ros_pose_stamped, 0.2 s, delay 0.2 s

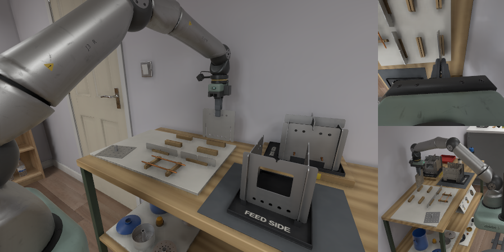R 677 -95 150, 0 0 -100, 100 3 0, 2. Base. Camera 36 -361 304, 81 52 -29, 54 -84 -2
pose: {position: {x: 0.6772, y: -0.0945, z: 0.1504}, orientation: {x: 0.696, y: 0.718, z: 0.000, w: 0.002}}
gripper: {position: 0.0019}
base: {forward: 0.0000, left: 0.0000, turn_left: 0.000}

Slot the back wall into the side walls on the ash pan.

pose: {position: {x: 0.6373, y: -0.1635, z: 0.1974}, orientation: {x: 0.704, y: 0.710, z: 0.000, w: 0.002}}
gripper: {position: 0.0003}
